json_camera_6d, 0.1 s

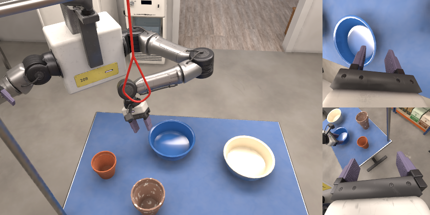R -521 11 808, 70 71 11, -56 63 -53, 94. L -76 80 1043, 33 88 34, -91 20 37, 50. Base. Camera 924, 0 -70 -72
{"right": {"position": [-0.521, 0.011, 0.808], "rotation": [0.444, -0.313, -0.840, -0.561, 0.634, -0.533], "gripper": 0.094}, "left": {"position": [-0.076, 0.080, 1.043], "rotation": [-0.260, 0.431, -0.864, -0.906, 0.199, 0.373], "gripper": 0.050}, "base": [0.000, 0.000, 0.000]}

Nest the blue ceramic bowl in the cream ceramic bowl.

{"right": {"position": [-0.521, 0.011, 0.808], "rotation": [0.444, -0.313, -0.840, -0.561, 0.634, -0.533], "gripper": 0.094}, "left": {"position": [-0.068, 0.092, 1.053], "rotation": [-0.260, 0.432, -0.864, -0.906, 0.199, 0.373], "gripper": 0.050}, "base": [0.000, 0.000, 0.000]}
